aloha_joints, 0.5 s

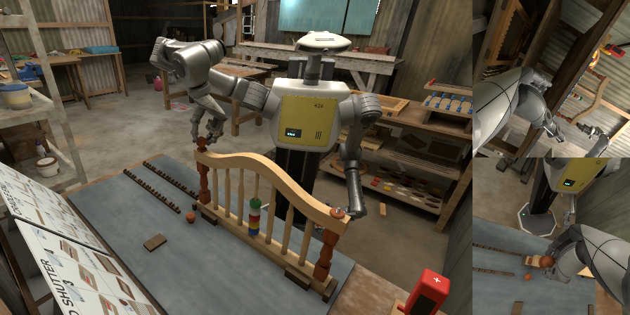R joints 115 86 -89 114 137 -93 -80, 487 -332 1056, 23 -26 -94, -63 69 -35, 26, tips 15 28 134, 26 71 136, 7 70 135, -11 45 62. L joints -39 10 -5 101 143 -62 18, 260 138 634, 32 -56 77, -84 22 50, 104, tips 9 10 133, 25 -112 135, 6 -113 135, -11 -113 131. Torso joints 571. Base. Camera 1168 -89 1395, -85 -17 -49, -20 98 2
[-0.689, 0.172, -0.093, 1.760, 2.491, -1.075, 0.308, 1.00, 0.009, 0.010, 0.133, 0.025, -0.112, 0.135, 0.006, -0.113, 0.135, -0.011, -0.113, 0.131, 2.008, 1.501, -1.552, 1.992, 2.385, -1.620, -1.398, 0.25, 0.015, 0.028, 0.134, 0.026, 0.071, 0.136, 0.007, 0.070, 0.135, -0.011, 0.045, 0.062, 0.571, 0.000, 0.000, 0.000]

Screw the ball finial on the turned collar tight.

[-0.689, 0.172, -0.093, 1.759, 2.491, -1.075, 0.308, 1.00, 0.009, 0.010, 0.133, 0.025, -0.112, 0.135, 0.006, -0.113, 0.135, -0.011, -0.113, 0.131, 2.094, 1.601, -1.670, 2.086, 2.200, -1.348, -0.345, 0.10, 0.015, 0.039, 0.131, 0.025, 0.066, 0.135, 0.006, 0.066, 0.133, -0.011, 0.046, 0.060, 0.571, 0.000, 0.000, 0.000]
